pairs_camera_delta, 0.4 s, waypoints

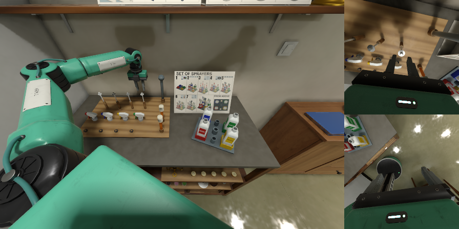R 513 72 201, 0 70 72, 87 35 -34, 110. L -211 -175 775, 0 70 72, 100 1 -1, 30. Base. Head 29 46. Camera 1489, 0 -70 -72

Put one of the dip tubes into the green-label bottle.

R: position x=+0 y=+0 z=+0 rotation rx=+0.0 ry=-0.1 rz=+0.1 | L: position x=+0 y=+21 z=+23 | base forward=+0 left=+0 turn_left=+0.0
